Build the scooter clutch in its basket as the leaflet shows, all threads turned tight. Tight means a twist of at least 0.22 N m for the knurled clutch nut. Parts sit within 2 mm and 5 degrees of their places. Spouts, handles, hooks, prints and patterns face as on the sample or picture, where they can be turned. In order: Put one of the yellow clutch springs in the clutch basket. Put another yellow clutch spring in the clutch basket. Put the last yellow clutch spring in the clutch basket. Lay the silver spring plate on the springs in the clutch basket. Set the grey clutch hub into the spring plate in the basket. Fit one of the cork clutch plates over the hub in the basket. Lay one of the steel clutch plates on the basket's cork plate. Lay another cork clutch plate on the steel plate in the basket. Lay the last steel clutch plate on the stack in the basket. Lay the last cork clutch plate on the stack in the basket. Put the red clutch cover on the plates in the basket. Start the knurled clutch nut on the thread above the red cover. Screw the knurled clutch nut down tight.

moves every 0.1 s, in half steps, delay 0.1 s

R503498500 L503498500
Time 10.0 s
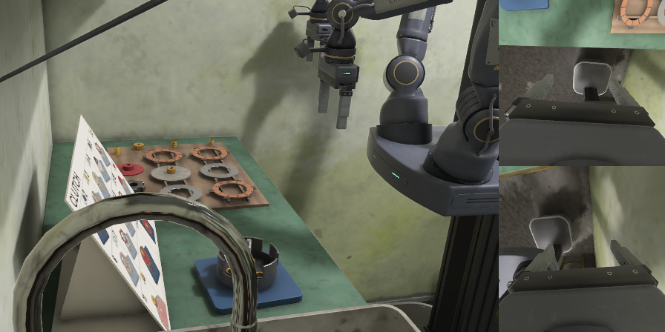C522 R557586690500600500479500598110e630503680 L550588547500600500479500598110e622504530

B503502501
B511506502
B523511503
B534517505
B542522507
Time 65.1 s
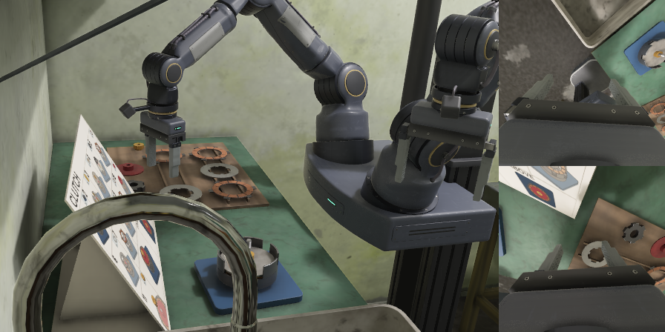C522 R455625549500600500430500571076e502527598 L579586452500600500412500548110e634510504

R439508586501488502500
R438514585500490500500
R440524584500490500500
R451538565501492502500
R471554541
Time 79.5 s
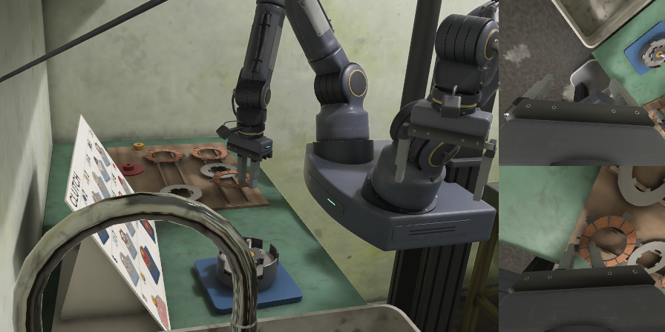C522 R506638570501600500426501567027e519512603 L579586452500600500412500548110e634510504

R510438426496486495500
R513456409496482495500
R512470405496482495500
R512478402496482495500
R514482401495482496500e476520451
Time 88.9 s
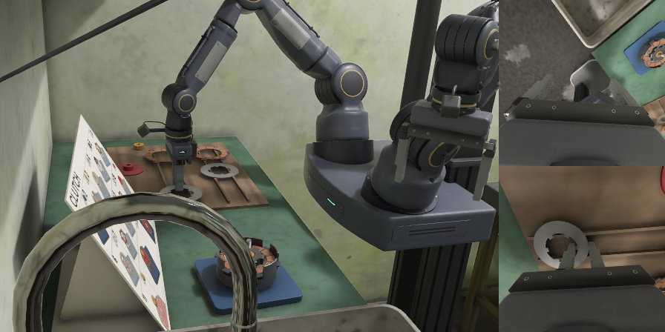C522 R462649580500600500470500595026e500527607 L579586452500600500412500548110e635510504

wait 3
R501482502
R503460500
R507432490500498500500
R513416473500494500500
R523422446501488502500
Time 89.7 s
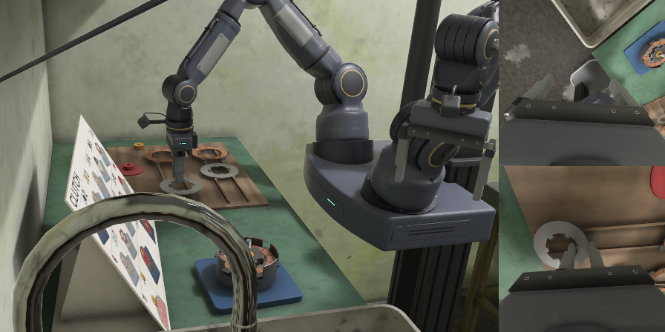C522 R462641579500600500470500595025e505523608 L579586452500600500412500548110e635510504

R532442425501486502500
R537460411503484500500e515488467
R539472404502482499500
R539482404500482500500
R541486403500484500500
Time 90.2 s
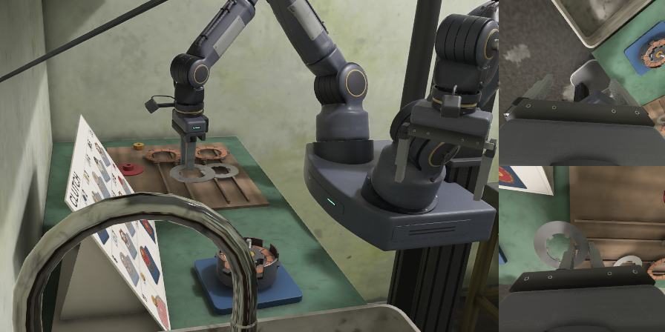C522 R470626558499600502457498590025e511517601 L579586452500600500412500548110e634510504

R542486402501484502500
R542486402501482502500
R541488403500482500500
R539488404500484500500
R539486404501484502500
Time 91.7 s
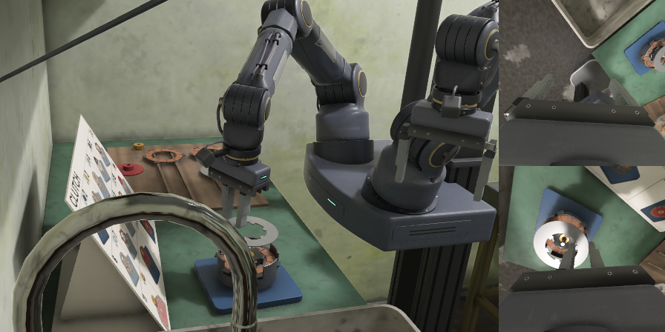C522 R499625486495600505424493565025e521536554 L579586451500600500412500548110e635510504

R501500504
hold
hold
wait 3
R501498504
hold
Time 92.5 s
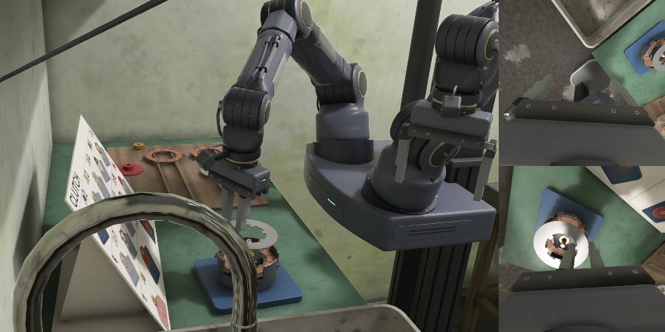C522 R499626486495600504424494565025e521536554 L579586451500600500412500548110e635510504

hold
hold
R501512502
R501526502
R501534502
R501532502
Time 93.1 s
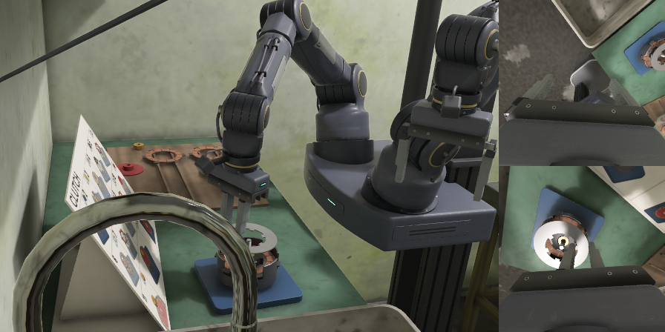C522 R499629487495600504424494565025e521537553 L579586451500600500412500548110e635510504

R502528503
R501520502
R501510502
R501502502498500501510
R502498503498500501507
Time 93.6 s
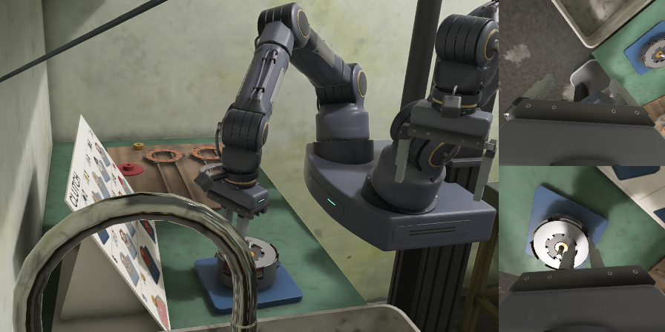C522 R499636487495600504424494565025e520540551 L579586451500600500412500548110e635510504

hold
hold
hold
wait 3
R501476502
R499454506
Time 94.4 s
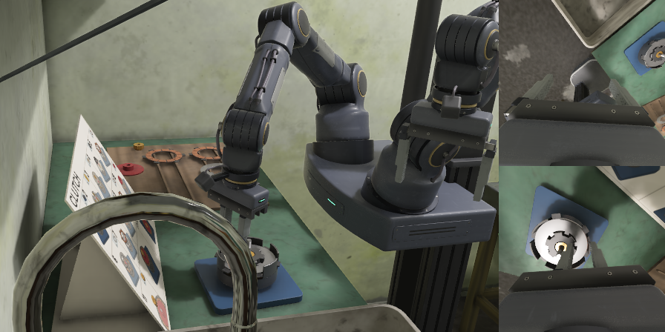C522 R499636487495600504424494565032e520540551 L579586451500600500412500548110e635510504

R495438524
R488434548502500499507
R477454574
R471480593499500498500
R470496601e475462578
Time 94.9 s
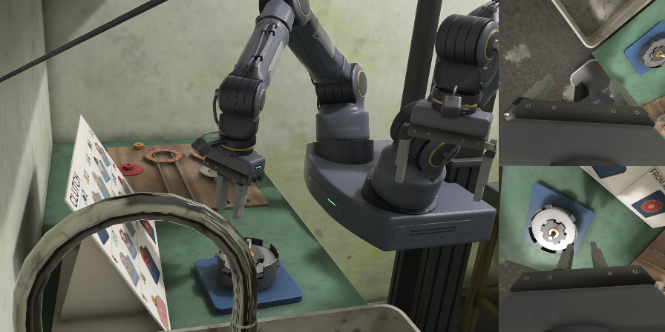C522 R496622496495600504424494565034e520529562 L579586451500600500412500548110e635510504

R468500602499502498500
R468502602
R470504601
R470504601
R470502604500502500500
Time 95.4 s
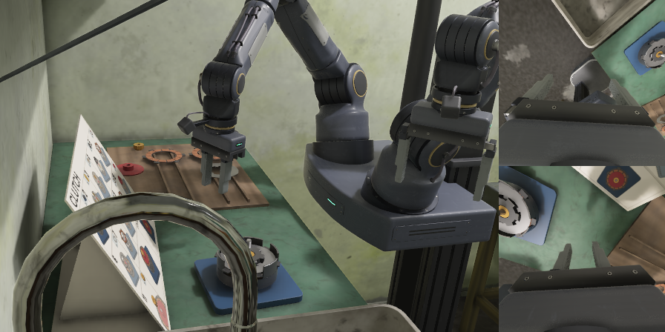C522 R487622523496600503425496565039e515520582 L579586451500600500412500548110e634510504

R470502604499502498500
R470504601
R468504602
R469502600
R468502602499502498500
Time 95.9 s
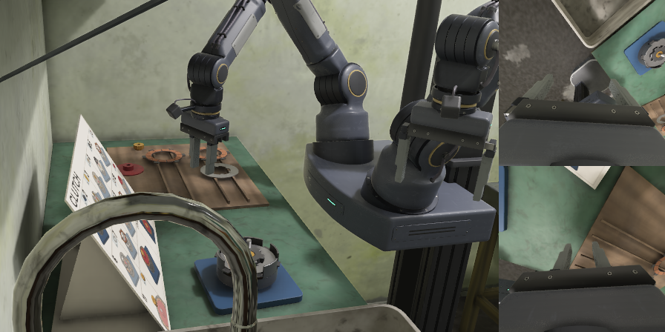C522 R478623551497600502425497566039e514515601 L579586452500600500412500548110e634510504

R472504600
R470504601
R469504600
R469502600500502500500
R470502601
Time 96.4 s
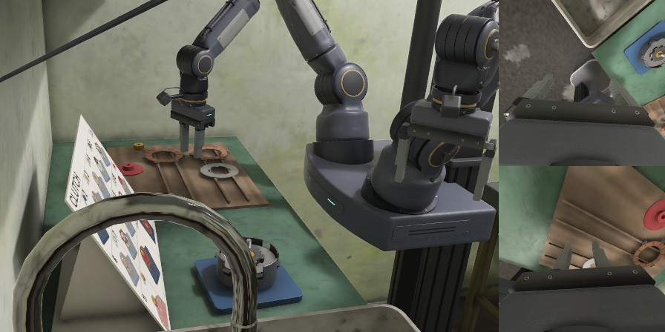C522 R469625579498600501425498567039e515514617 L579586452500600500412500548110e634510504

R470502598499502498500
R470504601
R470506598
R469510600
R469520600
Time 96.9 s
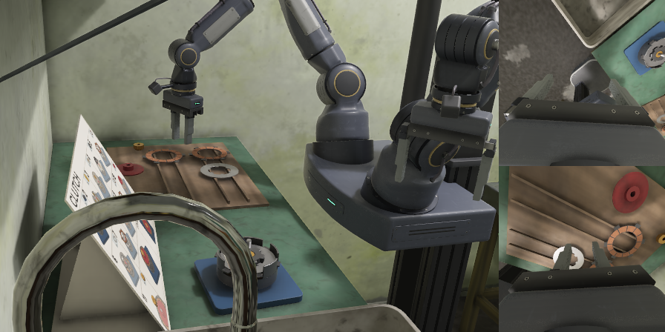C522 R460626607499600500426499568039e516516629 L579586452500600500412500548110e634510504

R473530592
R482544560500502500500
R493554528
R498540507500500500500
R501522502
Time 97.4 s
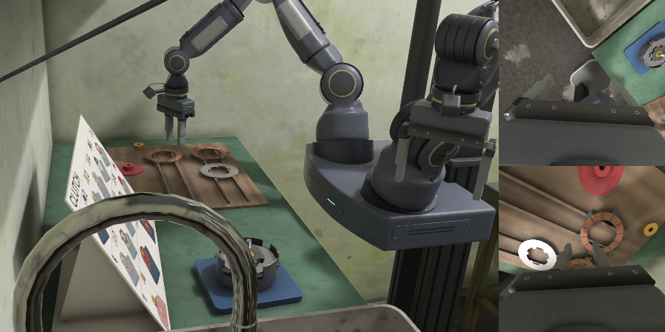C522 R454636626500600500427500568039e510523636 L579586452500600500412500548110e635510504

hold
hold
hold
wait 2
R500498497
hold
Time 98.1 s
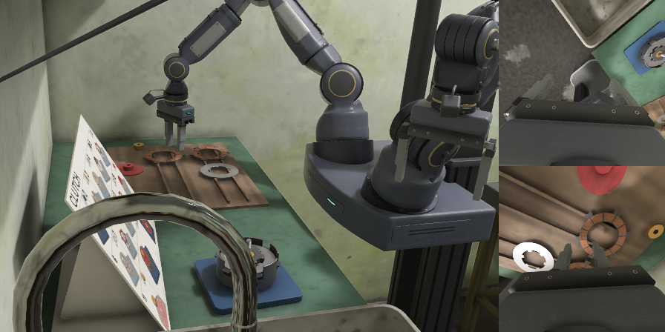C522 R454639626500600500427500568039e509525636 L579586452500600500412500548110e634510504

R502500499
hold
hold
R503514500
R503530500
R501536502
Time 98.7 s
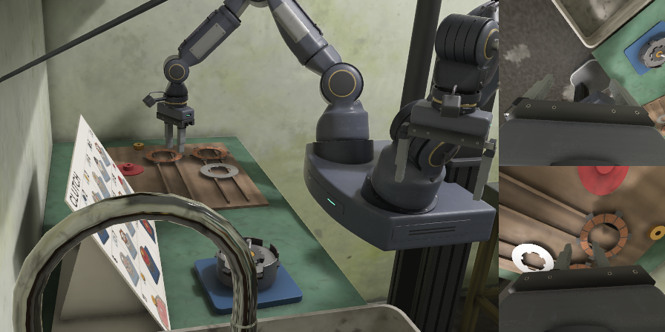C522 R454641626500600500427500568039e508525636 L579586452500600500412500548110e634510504

R500534500
R500526500
R501514502
R503506500
hold
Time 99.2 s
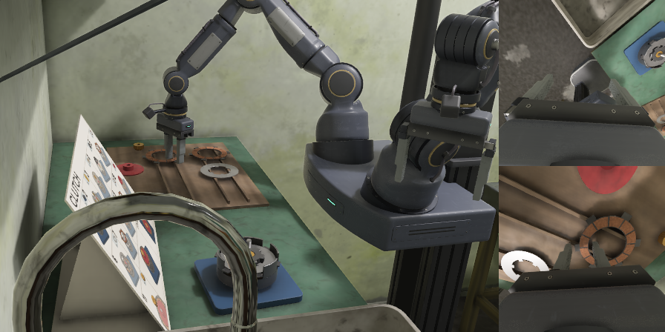C522 R454649626500600500427500568039e504530636 L579586452500600500412500548110e635510504

hold
R501498502500500500461
hold
hold
R502498499
hold
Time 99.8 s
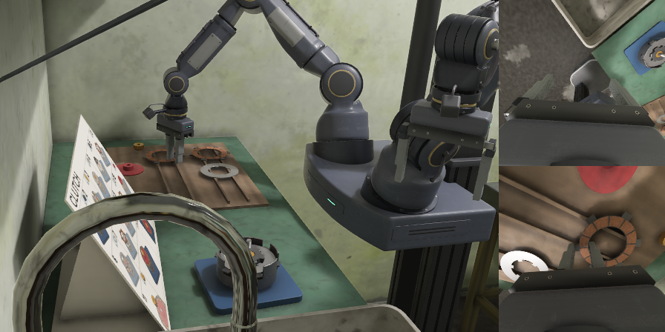C522 R454649626500600500427500568027e504530636 L579586452500600500412500548110e634510504

hold
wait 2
R503480500
R503458498
R506432488500498500500
R514416472
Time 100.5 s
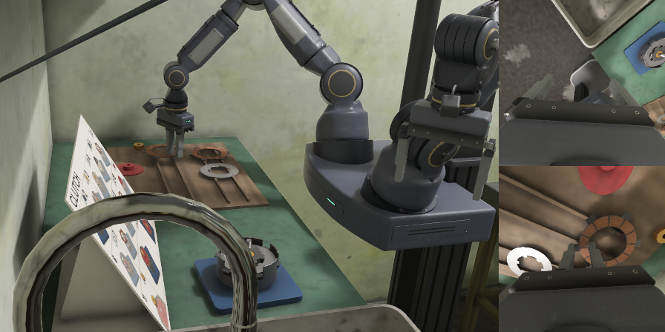C522 R454643625500600500427500568027e506527636 L579586452500600500412500548110e634510504

R525422447499494498500
R535444422499490498500
R541464408499488498500
R543480407499490498500
R544486404499490498500
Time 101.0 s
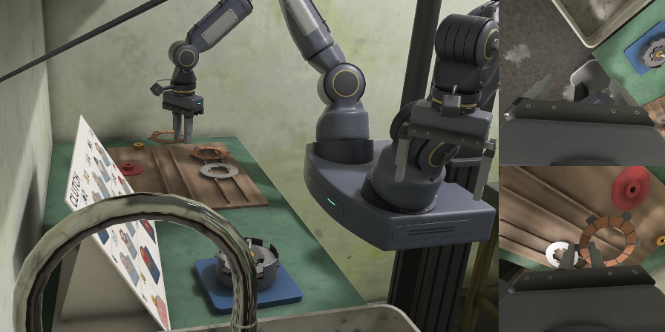C522 R462627606501600499422501562027e516517630 L579586452500600500412500548110e634510504

R544490401498488497500
R544490404498488497500
R542490402499490498500
R544490401499490498500
R544492404498488497500
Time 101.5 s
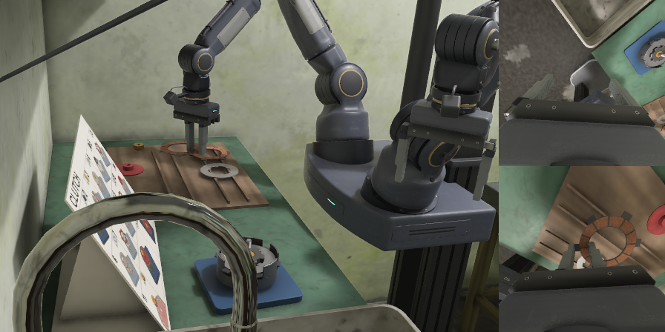C522 R474624579503600499416503554027e516514621 L579586452500600500412500548110e634510504

R544492404498488497500e487504462
R544490401497488500500
R544490404497490500500
R544490404499490498500
R544490404498488497500
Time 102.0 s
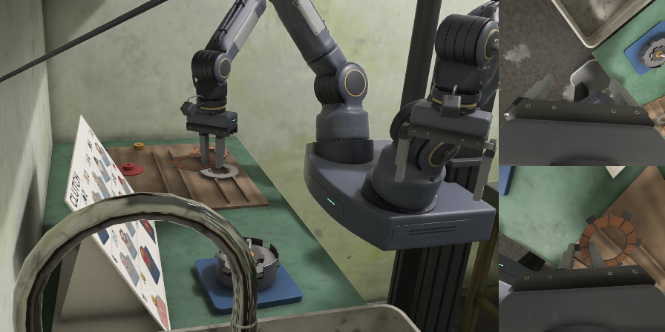C522 R486622552505600497411506544027e514515608 L579586452500600500412500548110e634510504

R542490402498488497500
R544490404499490498500
R545490403499488498500
R542490405499488498500
R545490403499490498500
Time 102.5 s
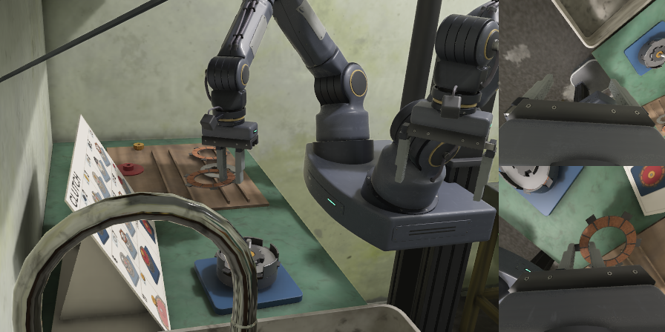C522 R498620525508600498406508534027e513518591 L579586451500600500412500548110e634510504

R545490403497490500500
R542490405496488498500
R542490405498488497500
R543492407499490498500
R545496405499490498500
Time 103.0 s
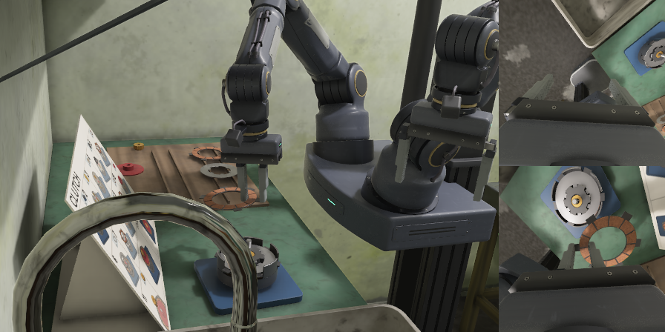C522 R510618497511599498404511524027e515526571 L579586451500600500412500548110e634510504

R543502409499490498500
R532518432
R521532455498498501500
R509528479
R504516495
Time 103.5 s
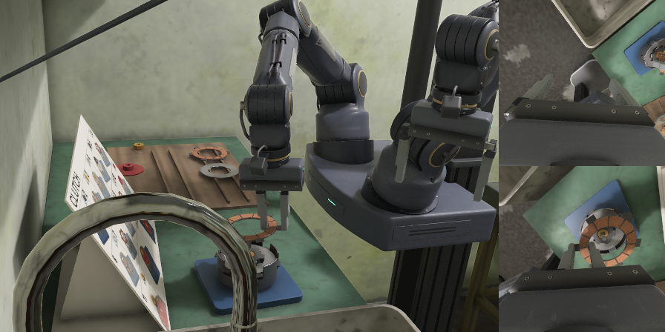C522 R518623478512599498402512518027e521537553 L579586451500600500412500548110e635510504

hold
R501500504
hold
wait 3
R501498504
hold
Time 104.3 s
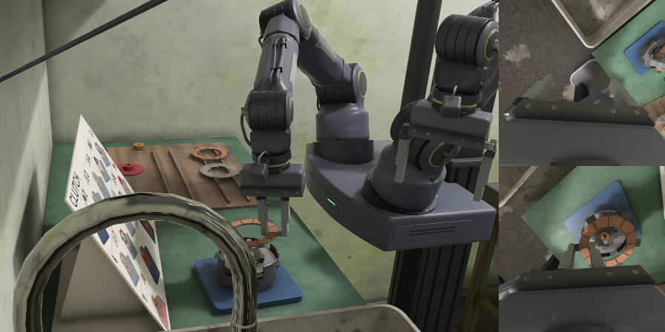C522 R518624478511599498402512518027e521538552 L579586451500600500412500548110e635510504

R501498504
hold
hold
R501514502
R501530502
R501538504
